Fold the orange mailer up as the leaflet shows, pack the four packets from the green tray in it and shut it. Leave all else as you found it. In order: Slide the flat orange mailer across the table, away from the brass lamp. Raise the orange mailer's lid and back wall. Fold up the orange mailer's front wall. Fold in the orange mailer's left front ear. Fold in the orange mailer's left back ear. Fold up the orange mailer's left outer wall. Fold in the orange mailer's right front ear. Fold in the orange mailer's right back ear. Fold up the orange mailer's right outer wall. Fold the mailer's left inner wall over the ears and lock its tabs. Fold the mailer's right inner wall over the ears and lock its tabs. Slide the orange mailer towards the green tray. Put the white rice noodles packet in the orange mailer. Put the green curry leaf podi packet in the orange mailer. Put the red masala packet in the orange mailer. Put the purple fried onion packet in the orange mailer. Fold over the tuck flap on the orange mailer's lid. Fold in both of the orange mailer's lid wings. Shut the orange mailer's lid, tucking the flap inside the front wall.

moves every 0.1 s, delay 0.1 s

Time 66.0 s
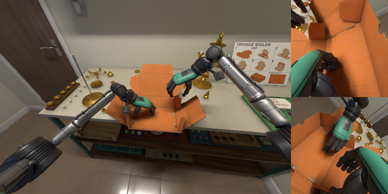C541 R542585354500600506400500500046t515516624i521578625m504577625r488578622l473581609e587561278 L495615339500600501403501476075t516499624i521409626m504410625r488408622l472406607e414585278 E507533

R504502504500499500500
hold
hold
R500510501t500506500i500495500m500495500r499495500l500495500
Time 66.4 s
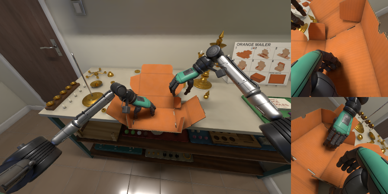C541 R543586355500600506400500499046t515516624i521578625m504577625r488578622l473581609e587561279 L495615340500600501403501476075t515499624i520409626m504410625r488408622l472406607e414585279 E507533

R501518502
R501521502r500495500l500495500
R500520502t500504500i500496500m500495500r500495500l500495500
R500521502t500504500i500496500r500495500l500495500
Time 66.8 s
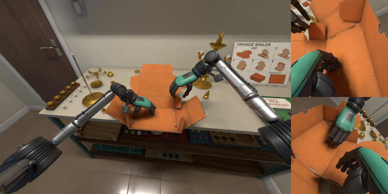C541 R543592355500600506400500499036t515522624i521573625m504572625r487573622l473575609e586564278 L495615339500600501403501476075t515499624i520409626m504410625r488408622l472406607e414585278 E507533

R500520501i500496500m500496500r500495500l500495500
R500512501t500504500i500496500m500495500r500495500l500495500
Rt500504500i500496500r500495500l500495500
R500500501501500500500t500504500i500496500m500495500r500495500l500495500
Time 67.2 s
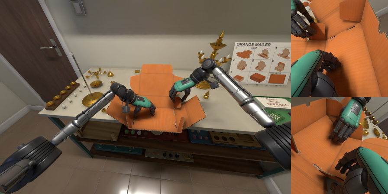C541 R543599356500600506400500499026t515526624i521568625m504567625r487567622l473569609e586566277 L495615339500600501403501476075t515499624i520409626m504410625r488408622l472406607e414585278 E507533

Rt500504500i500496500m500495500r500495500l500495500
Rt500504500i500496500m500495500r500495500l500495500
Rt500504500i500496500m500495500r500494500l500495500
Rt500504500i500496500m500495500r500494500l500495500
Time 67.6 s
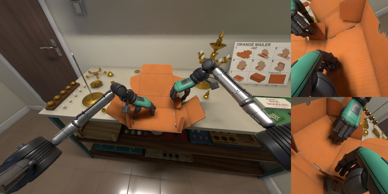C541 R543599356500600507400500499016t515531624i521563625m504561625r487560622l473562609e586566277 L495615340501600501403501476075t515499624i520409626m504410625r488408622l472406607e414585278 E507533

Rt500504500i500496500m500495500r500494500l500495500
Rt500504500i500495500m500495500r500494500l500495500
R499501500501500500500t500505500i500495500m500495500l500495500
R496501494507500500500t500503500i500495500m500495500r500499499l500496500
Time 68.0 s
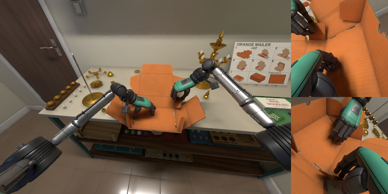C541 R543599356500600507400500499006t515535625i521558625m504555625r487554622l472556609e586566277 L495615339500600501403501476075t515499624i520409626m504410625r488408622l472406607e414585278 E507533

R493502488513501500500t500500499i500495500e523514477
R491503485515502500500i500495500m500500499
R491503486515504500500t501513496i500496498m500497498r500499500l500497500
R491503488514508500500t503525491i499491495m500495497r501498499
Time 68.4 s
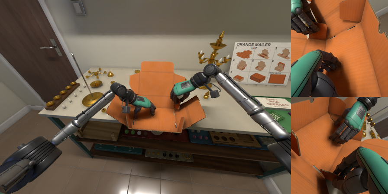C541 R540599351501596529400500503001t515536624i521552625m504552625r487553621l472553609e596572266 L495615340501600501403501476075t515499624i520409626m504410625r488408622l472406607e414585279 E507533

R492503490512511499500t504532486i499487493m501492496r501497499
R492504491511512499500t504528487i499485492m501490495r501497499
R492504492510513499500
R492505493510513498500
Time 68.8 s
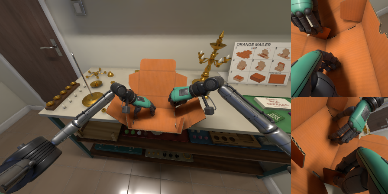C541 R537600348508590543402500518000t515540624i524552625m504552625r488553621l472550609e601576257 L495615339501600501403501476075t515499624i521409626m505410625r488408622l472406607e414585278 E507533

R492506493510513497500i495486493r500496498
R491507493510513497500
R492507494510513496500
R492507495510513495500
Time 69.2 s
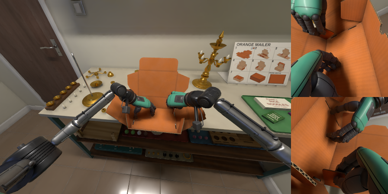C541 R534602345522582553407500537000t514540624i518552624m503552625r487553621l472550609e601581251 L495615339501600501403501476075t515499624i521409626m505410625r488408622l472406607e414585279 E507533

R492508496510513495500
R493509497509513495500
R493509497508513495500
R495506498505508497500
